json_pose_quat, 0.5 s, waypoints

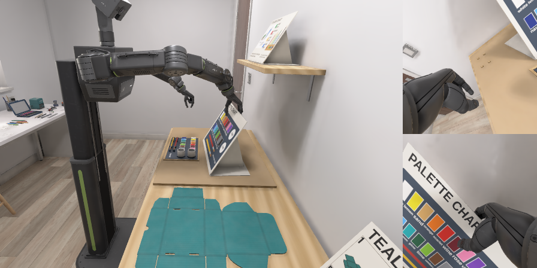R 642 27 250, -16 0 -99, 97 20 -15, 37, tips 13 14 105, 17 67 104, 4 61 105, -11 60 103, -24 62 92. L 404 439 185, -1 0 -100, -98 -19 1, 6, tips 12 -26 105, 13 -52 106, 6 -37 62, -8 -34 56, -18 -33 50. Base. Camera 479 -1086 563, 1 93 -36, 100 0 3
{"right": {"position": [0.642, 0.027, 0.250], "rotation": [0.061, -0.629, -0.774, 0.049], "gripper": 0.037, "thumb": [0.013, 0.014, 0.105], "index": [0.017, 0.067, 0.104], "middle": [0.004, 0.061, 0.105], "ring": [-0.011, 0.060, 0.103], "little": [-0.024, 0.062, 0.092]}, "left": {"position": [0.404, 0.439, 0.185], "rotation": [0.002, 0.772, -0.635, -0.002], "gripper": 0.006, "thumb": [0.012, -0.026, 0.105], "index": [0.013, -0.052, 0.106], "middle": [0.006, -0.037, 0.062], "ring": [-0.008, -0.034, 0.056], "little": [-0.018, -0.033, 0.050]}, "base": [0.000, 0.000, 0.000]}

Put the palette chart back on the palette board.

{"right": {"position": [0.663, 0.027, 0.291], "rotation": [0.064, -0.629, -0.773, 0.048], "gripper": 0.047, "thumb": [0.012, 0.010, 0.105], "index": [0.017, 0.069, 0.105], "middle": [0.003, 0.068, 0.105], "ring": [-0.011, 0.068, 0.102], "little": [-0.023, 0.071, 0.092]}, "left": {"ring": [-0.009, -0.034, 0.055]}}
